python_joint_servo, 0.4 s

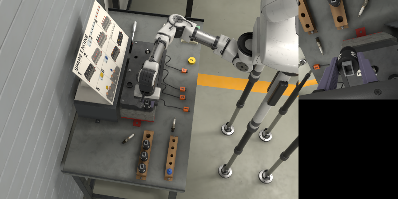R joints 22 96 -78 103 98 -100 -7, 665 249 233, 1 1 -100, 100 0 1, 35. Torso joints 641. Base. Camera 530 1017 1681, 8 -48 -87, -99 -16 0
arm.servo_j([0.376, 1.675, -1.357, 1.798, 1.719, -1.744, -0.125])
arm.gripper.move(0.035)
torso.move(0.641)
base.move(0.000, 0.000, 0.000)

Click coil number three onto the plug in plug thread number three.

arm.servo_j([0.618, 1.724, -1.346, 1.862, 1.782, -1.730, -0.293])
arm.gripper.move(0.000)
torso.move(0.643)
